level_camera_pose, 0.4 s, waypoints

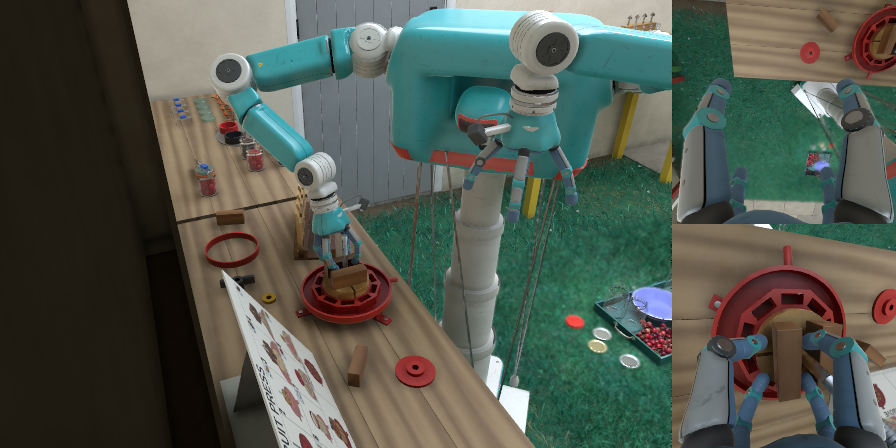R -13 742 1024, 23 95 -23, -41 -12 -91, 50, tips 0 -32 123, 32 0 123, 0 32 123, -32 0 123. L 255 403 719, 0 100 0, -93 0 36, 126, tips 0 73 123, 73 0 123, 0 -73 123, -73 0 123. Base. Camera 1664, -2 53 85, 100 3 0
R497685506523595477459488409050t500500500i500500500m500500500r500500500 L564601430500600500407500536126t500500500i500500500m500500500r500500500 B500500500

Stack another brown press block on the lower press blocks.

R497659505522595477458489410050
